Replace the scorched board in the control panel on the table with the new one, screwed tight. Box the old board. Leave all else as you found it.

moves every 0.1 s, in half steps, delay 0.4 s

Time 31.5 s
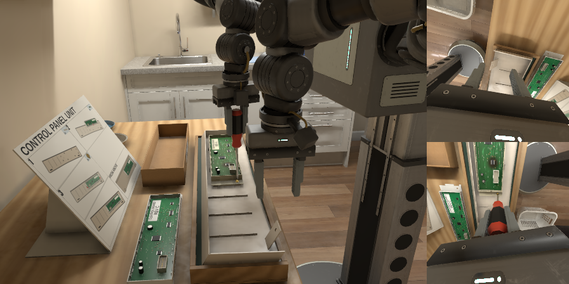C523 R512579456501600500598499520028e498488512 L526581381501600500400501496055e562492338

R500506500500404500500
R500506500498386499500
R500506500498382499500
R500506500498380499500
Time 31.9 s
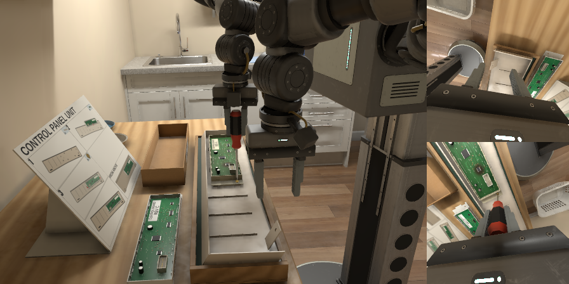C523 R512580456501600500600499495028e498488512 L526581381501600500400501496055e562492338

R500506500498378499500
R500506500497380501500
R501506498497380501500e514478491
R501506498497378501500
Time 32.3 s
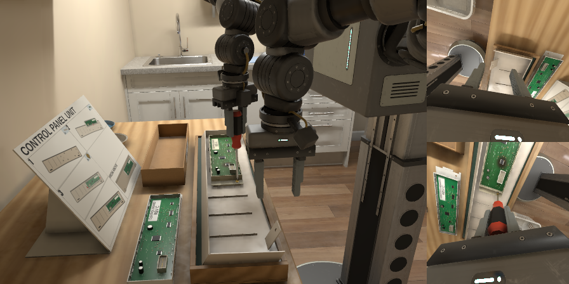C523 R512580456502600500568499573028e500484511 L526581381501600500400501496055e562492338

R501506498497380501500
R501506498498380499500
R501506498498378499500e516480488
R501506498498378499500
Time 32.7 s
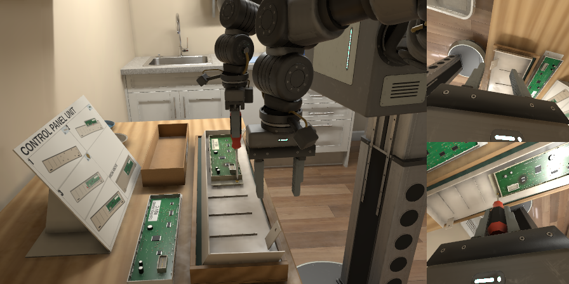C523 R512580456501600500485500599028e503480510 L527581382501600500400501496055e562492338

R503506499497380501500
R503506499497380501500e516480491
R501506498498378499500
R501506498498378499500e504496497
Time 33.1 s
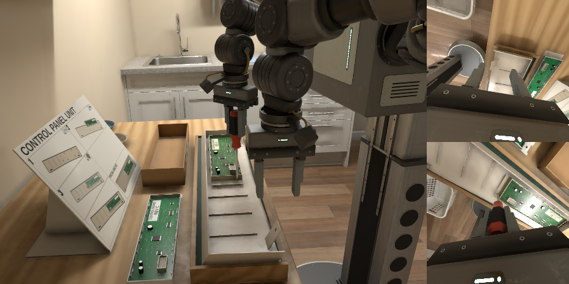C523 R512580456501600500413501550028e506475507 L526581381501600500400501496055e562492338

R502506501498378499500
R502506501496380498500e493506505
R502506501496380498500
R502506501498380499500e501502498
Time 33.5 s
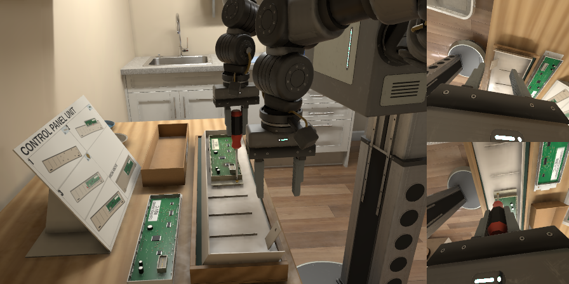C523 R512580455501600500407501463028e509471505 L527581381501600500400501496055e562492338

R502506501498378499500
R500506500498380499500
R500506500499386497500
R502506501500430500500
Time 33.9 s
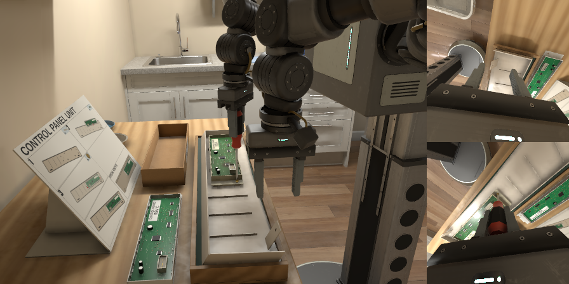C523 R512580456501600499470500405028e510470506 L526581382501600500400501496055e562492338

R503506499500472500500
hold
hold
R500500500
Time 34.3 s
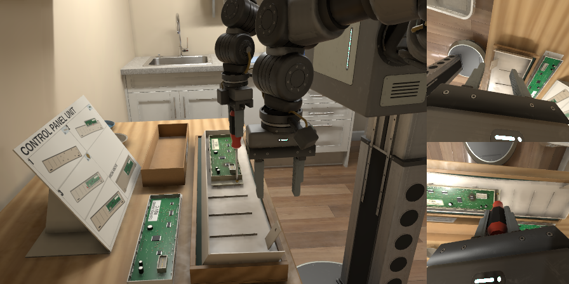C523 R512580456501600500542499409028e512468504 L526581381501600500400501496055e562492338

R500496500499508497500
R500494500501550498500
R502496501502592501500
R500500500502612501500e485514508
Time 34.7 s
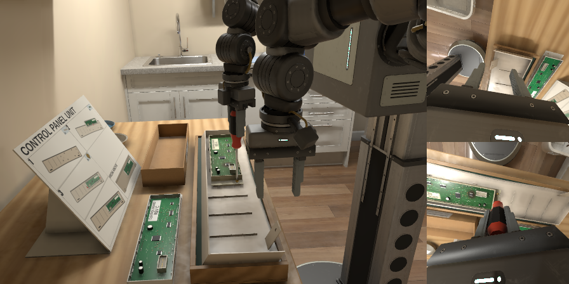C523 R512580456501600500544499410028e513468504 L526581381501600500400501496055e562492338

R500500500500616500500
R501500498500616500500
R498500499503618499500
R498500499503618499500
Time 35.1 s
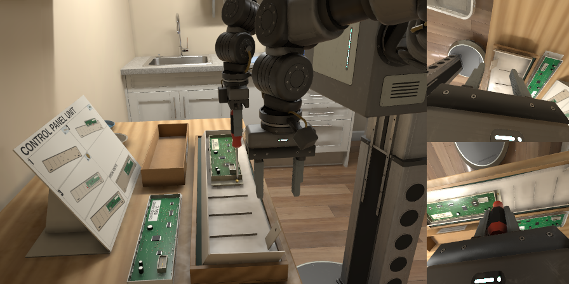C523 R512579456501600500487500401028e510470506 L526581381501600500400501496055e562492338

R500498500502618501500e487518507
R500500500502616501500
R500500500502616501500
R500500500501618498500
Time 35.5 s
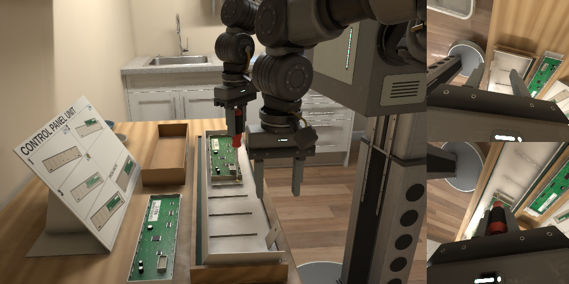C523 R512579455502600500415501448028e505475508 L526581381501600500400501496055e562492338

R499500502501618498500e487520507
R499500502502618501500
R500498500502616501500
R502500501503618499500
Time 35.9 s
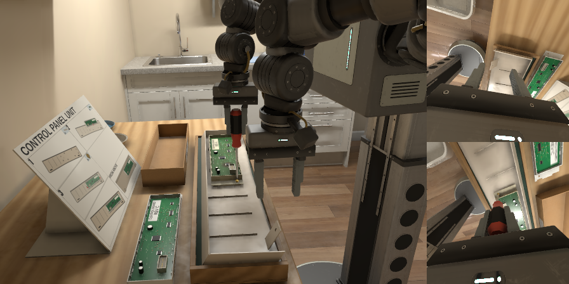C523 R512579455502600500406502533028e502480510 L526581381501600500400501496055e562492338

R501500503503618499500e491520504
R499500502502616501500
R499500502502618501500
R501500503503618499500e495510502
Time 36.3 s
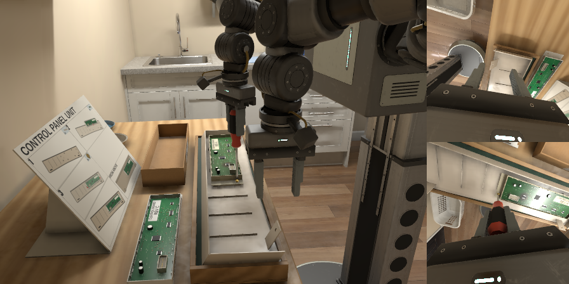C523 R512579455502600500467501594028e499485511 L526581381501600500400501496055e562492338

R502500501501616498500e503492499
R502498501502618501500
R502498501503616499500e502496501
R502500501501618498500e502496501
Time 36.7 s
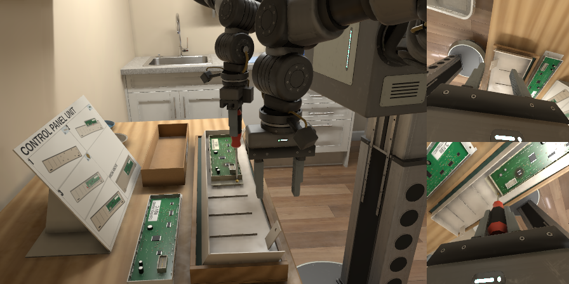C523 R512579456501600500552499585028e498489512 L526581381501600500400501496055e562492338

R502500501500610500500
R502504501500568500500
R502510501500516500500
R500508500500454500500
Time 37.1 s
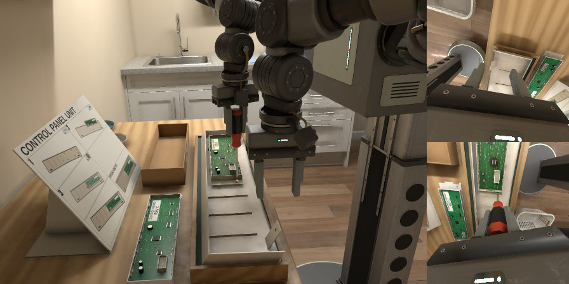C523 R512579456502600500599498513028e498488512 L526581381501600500400501496055e562492338

R498506499500406500500
R498506499500384500500e510478494
R498506499497378501500
R500506500497378501500
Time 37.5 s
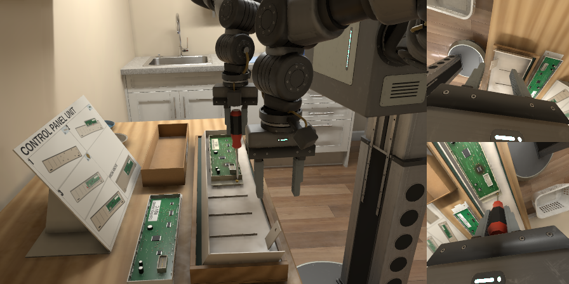C523 R512580456501600500600499498028e498489512 L526581382501600500400501496055e562492338

R500506500497380501500
R499506497497380501500
R499506497498380499500
R501506498498380499500
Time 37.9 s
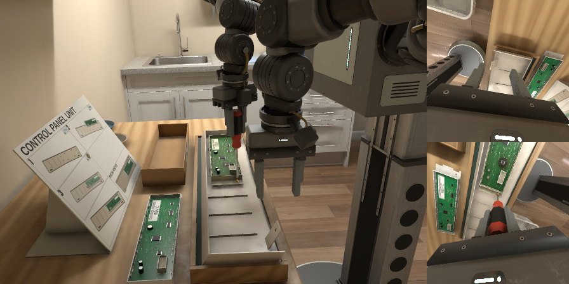C523 R512580456501600500566499575028e500484511 L527581381501600500400501496055e562492338

R501506498496380500500
R501506498496380500500
R501506498496380498500e514480491
R502506496498378499500
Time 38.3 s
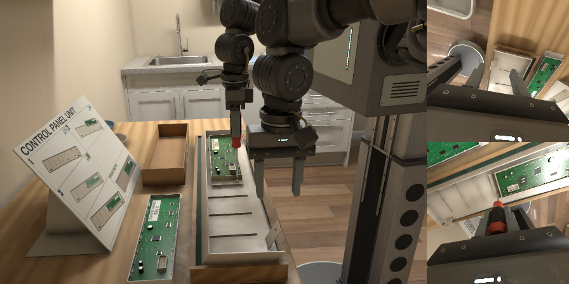C523 R512580456501600501482500598028e502481510 L526581381501600500400501496055e562492338

R504506497498378499500
R503506499498380499500
R502506501496380498500e515482492
R502506501496380498500
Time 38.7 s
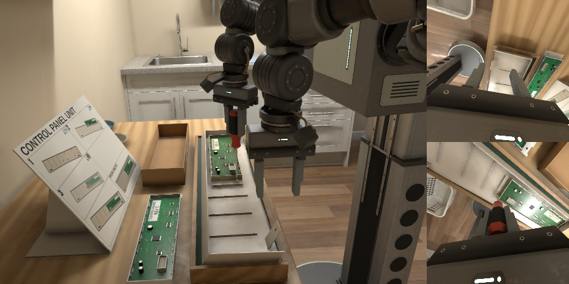C523 R512580456501600500412501548028e505476508 L526581382501600500400501496055e562492338

R504506500498378499500e505496496
R503506499498378499500
R502506501499378497500e501500498
R502506501499378497500e494508503
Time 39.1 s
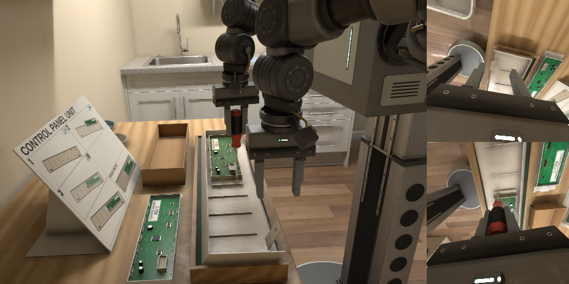C523 R512580456501600499407501462028e509471506 L527581382501600500400501496055e562492338

R502506501498378499500
R501506503498380499500
R501506503498390499500
R502506501500428500500
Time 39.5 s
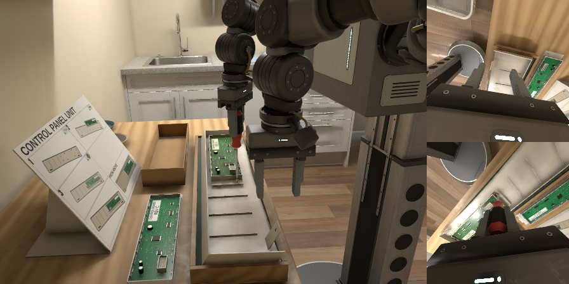C523 R512580455501600500473500404028e509471506 L527581381501600500400501496055e562492338

hold
R500506500501494498500
hold
hold
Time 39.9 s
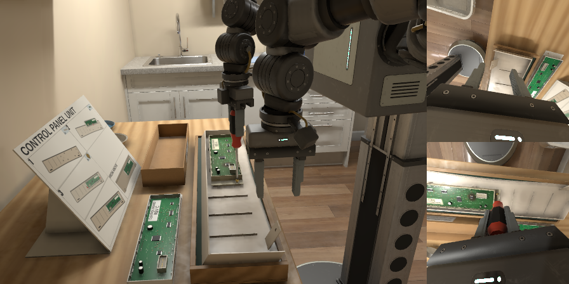C523 R512579456501600499541499409028e511469505 L527581381501600500400501496055e562492338

R501500503500498500500
R502496501500506500500
R500494500500548500500
R500496500500594500500
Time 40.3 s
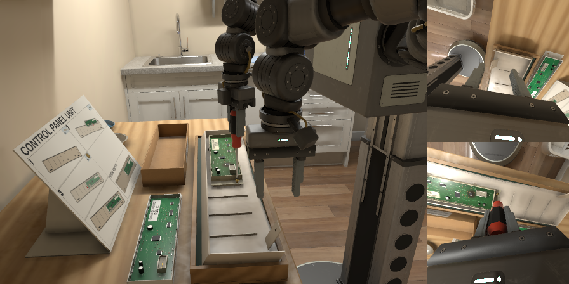C523 R512579456501600500546499411028e512468505 L526581381501600500400501496055e562492338

R500500500503612499500
R498500499503618499500
R498500499502618501500
R501500498502618501500
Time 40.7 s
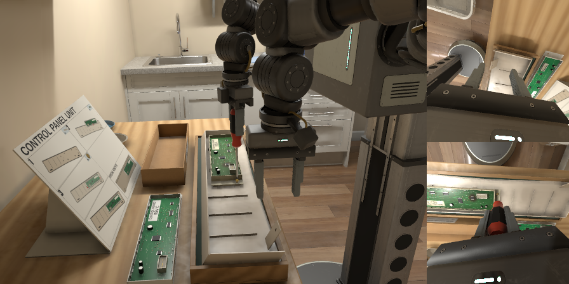C523 R513579456501600499512499401028e510470506 L526581381501600500400501496055e562492338

R500500500500618500500
R500500500500618500500e486518509
R499500502503618499500
R500498500503616499500
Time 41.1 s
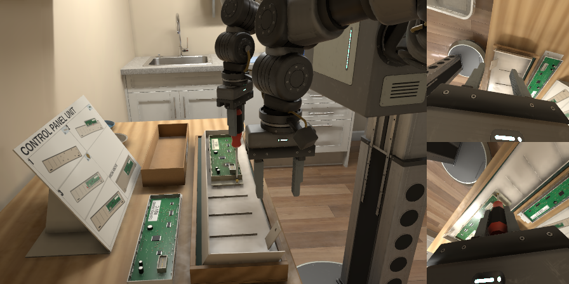C523 R512579455501600500430501429028e506475508 L526581381501600500400501496055e562492338

R500498500502618501500
R500500500502620501500
R499500502502620501500
R499500502503618499500e491516504
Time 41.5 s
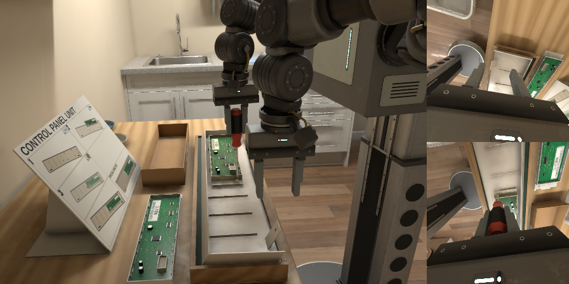C523 R512579455502600500400502510028e503480510 L526581381501600500400501496055e562492338

R500500500501616498500
R502500501502618501500
R501500503502618501500
R499500502503620499500e497506501
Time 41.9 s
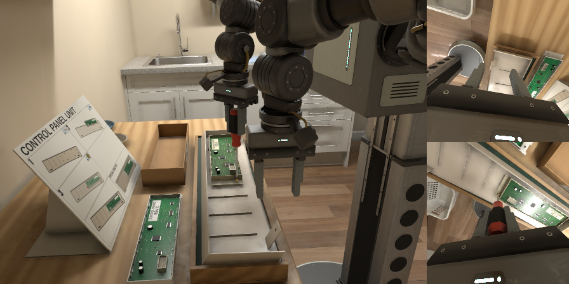C523 R512579456502600500446501584028e500484511 L526581381501600500400501496055e562492338

R501500503503618499500e503494499
R502498501503618499500
R502498501500616500500e502496501
R502500501502618501500
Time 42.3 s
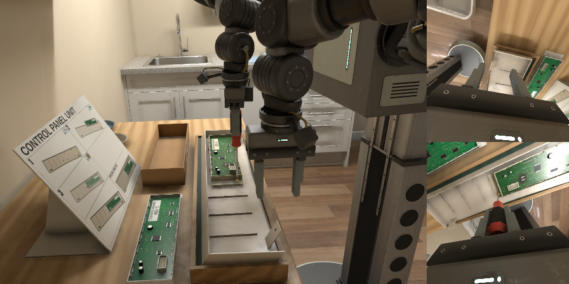C523 R512579456502600500532500595028e498488512 L526581381501600500400501496055e562492338

R502500501503618499500
R502500501501610498500
R500506500500568500500
R500510500500516500500
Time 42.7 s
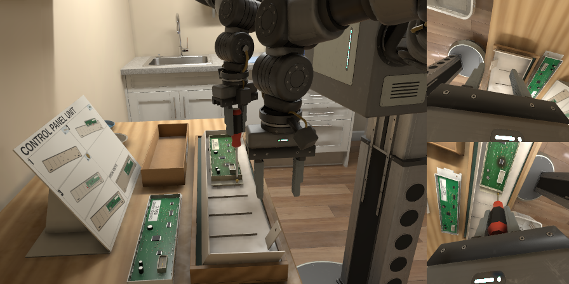C523 R512579456501600500594499534028e498488512 L526581381501600500400501496055e562492338

R500506500500454500500
R500506500500404500500
R500506500498382499500
R499506502498380499500e508480498
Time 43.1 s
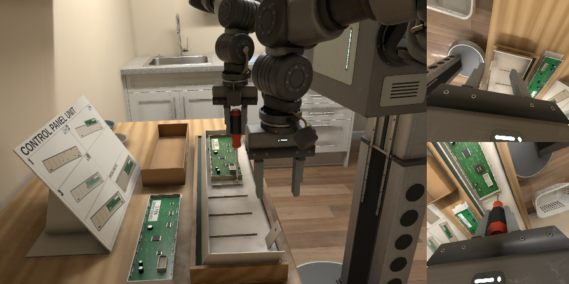C523 R512579456502600500599498484028e496492512 L526581381501600500400501496055e562492338

R500506500497380501500
R500506500497380501500
R501506498497380501500e511480492
R499506497498380499500
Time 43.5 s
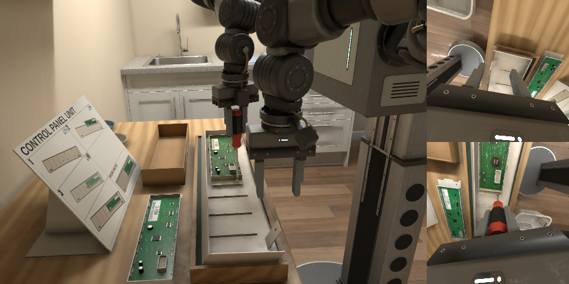C523 R512579456502600500581499558028e498488512 L526581381501600500400501496055e562492338

R499506497498378499500
R501506498497378501500
R503506499497378501500e513476493
R501506498496380500500
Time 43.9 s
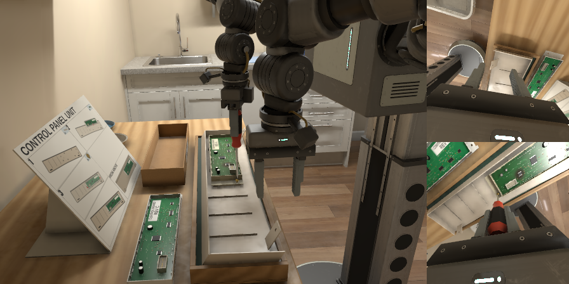C523 R512579456501600500506500600028e500483511 L527581382501600500400501496055e562492338

R501506498496380498500
R501506498498378499500e516480491
R503506499498380499500
R503506499498378499500
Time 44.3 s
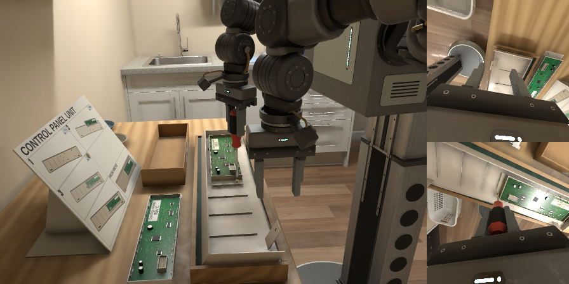C523 R512579456501600500425501567028e503478509 L527581382501600500400501496055e562492338

R503506499498378499500e516480491
R502506501496378498500
R502506501496378498500
R502506501498380499500e502498496
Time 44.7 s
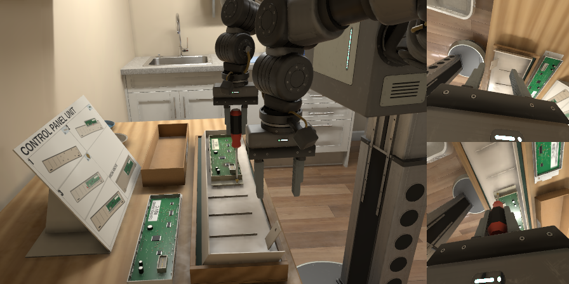C523 R512579455501600500401501483028e507474507 L527581381501600500400501496055e562492338

R502506501498380499500
R502506501498378499500e502500496
R502506501498378499500
R502506501498388499500
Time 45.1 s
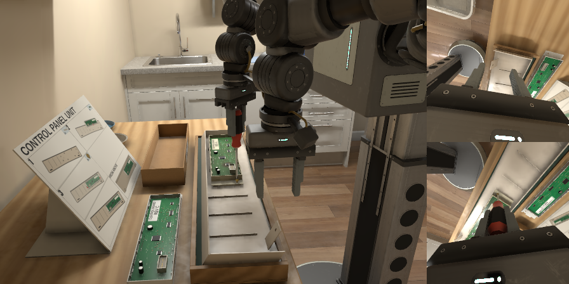C523 R512579456501600500451500413028e510470506 L527581381501600500400501496055e562492338

R500506500499430497500
R500506500501472498500
hold
hold
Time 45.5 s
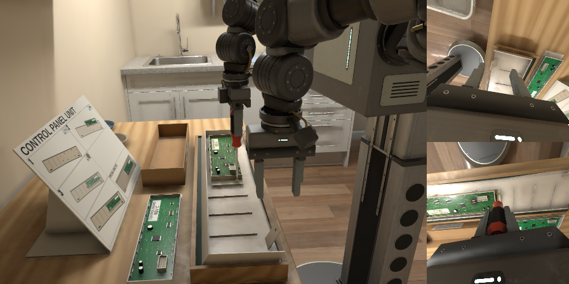C523 R512579456501600499535499406028e512468505 L526581381501600500400501496055e562492338

R502500501
R502496501500506500500
R500494500500548500500
R500496500500594500500
R500500500501614498500e484516509
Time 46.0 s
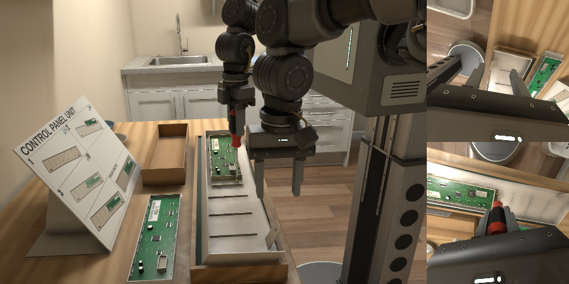C523 R512579456501600500546499411028e512468505 L526581381501600500400501496055e562492338

R498500499503618499500
R501500498502618501500
R500500500502618501500
R500500500502616501500
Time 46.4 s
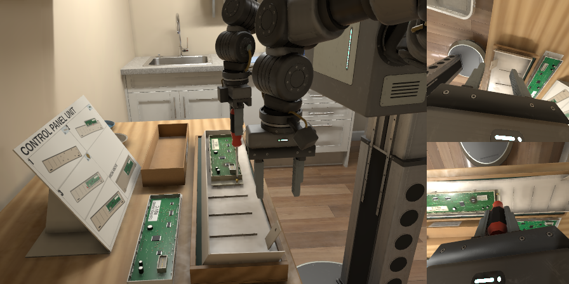C523 R513579456501600500500500400028e510470507 L526581381501600500400501496055e562492338

R499498502502618501500
R499500502501620498500e486518509
R500500500501618498500
R500500500502618501500
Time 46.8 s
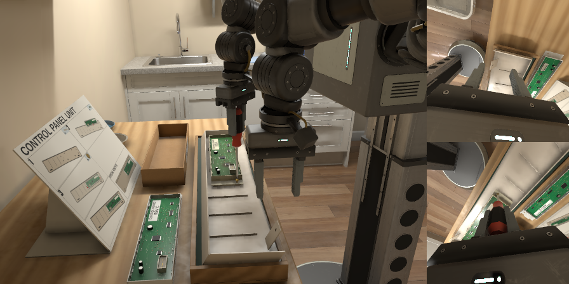C523 R512579455501600500422501437028e506475508 L526581381501600500400501496055e562492338

R498498499502618501500
R499500502503618499500
R499500502503616499500
R500500500502618501500e491518504
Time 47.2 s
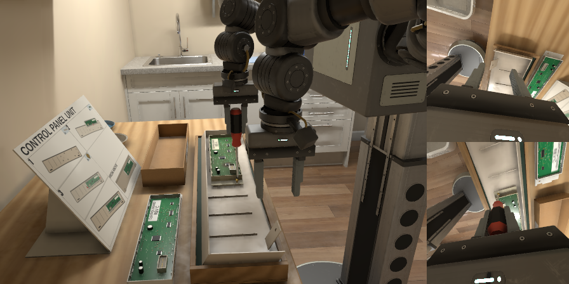C523 R512579455502600500402502521028e502479510 L526581381501600500400501496055e562492338

R502500501502618501500
R501500503503618499500
R501498503503618499500e491518504
R501500503502618501500e500498500
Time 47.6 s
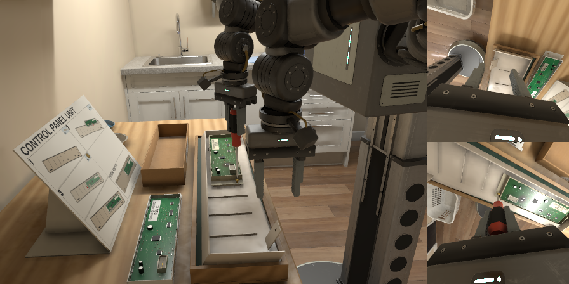C523 R512579456502600500456501590028e499485511 L526581381501600500400501496055e562492338

R502500501502618501500e503494499
R503500499501618498500
R503498499501618498500e500500500
R501500503503620499500e503494499
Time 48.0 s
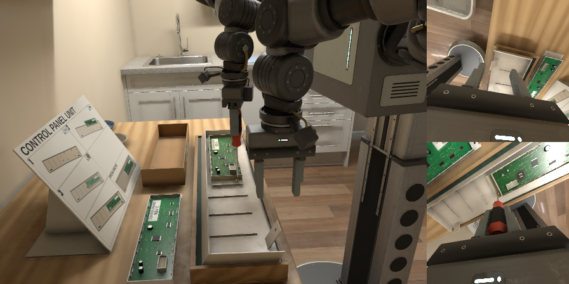C523 R512578456502600500542500591028e498487512 L526581381501600500400501496055e562492338

R502500501503618499500e504494497
R503498499502618501500e501498498
R500498500502610501500
R500506500500568500500e495512502
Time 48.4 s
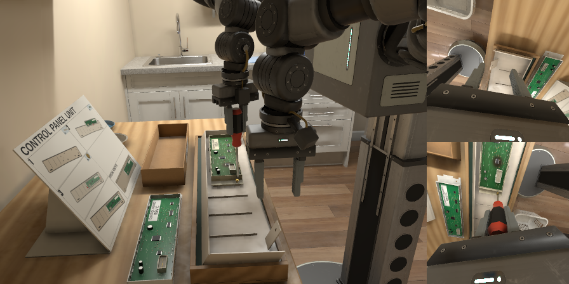C523 R512578456501600500597499523028e498488512 L526581381501600500400501496055e562492338

R499512502500516500500
R500508500500454500500
R499506502498406499500
R499506502498384499500e509482496
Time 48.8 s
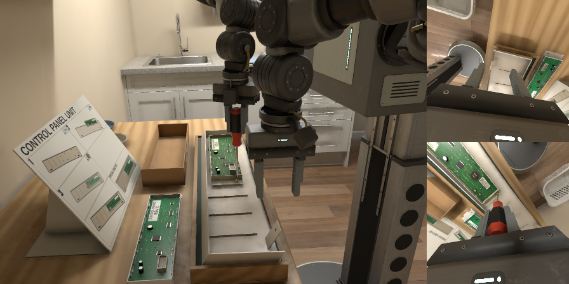C523 R512579456501600500583499445028e498489512 L526581381501600500400501496055e562492338

R500506500498380499500
R500506500497378501500
R500506500497380501500
R500506500497378501500
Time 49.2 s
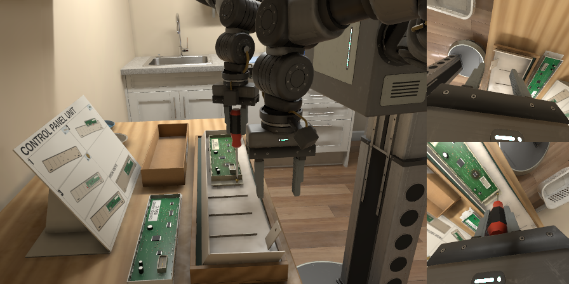C523 R512579456502600500599498483028e499486512 L527581381501600500400501496055e562492338

R499506497497378501500
R499506497498380499500
R499506497498380499500e515480490
R501506498497378501500
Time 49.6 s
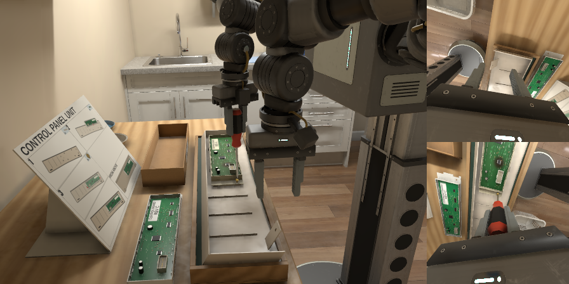C523 R512579456501600500575499567028e501482511 L527581381501600500400501496055e562492338

R503506499497378501500
R501506498497378501500
R501506498498380499500e516480491
R501506498498380499500
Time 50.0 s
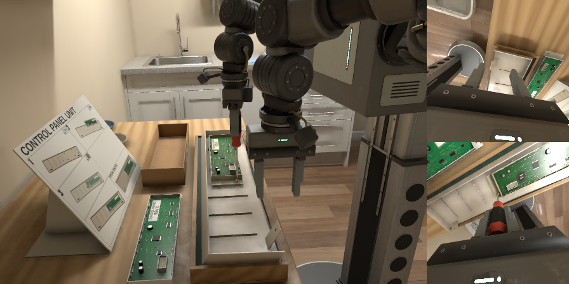C523 R512579456502600500495500600028e504477509 L526581381501600500400501496055e562492338

R503506499498378499500
R503506499498378499500
R502506501496380498500e504496497
R502506501496378498500
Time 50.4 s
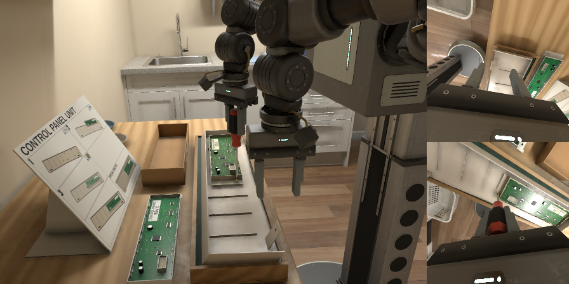C523 R512579456501600500419501559028e508473507 L526581382501600500400501496055e562492338

R502506501498378499500e495504502
R503506499498380499500
R502506501499380497500e501502498
R502506501498378499500e494510503
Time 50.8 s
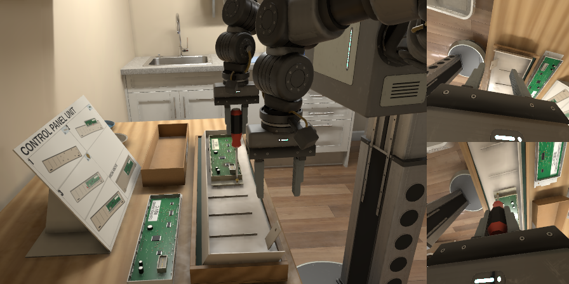C523 R512579456501600500404501472028e510470506 L527581381501600500400501496055e562492338

R502506501498378499500
R499506502499380497500
R501506503498388499500
R502506501500428500500
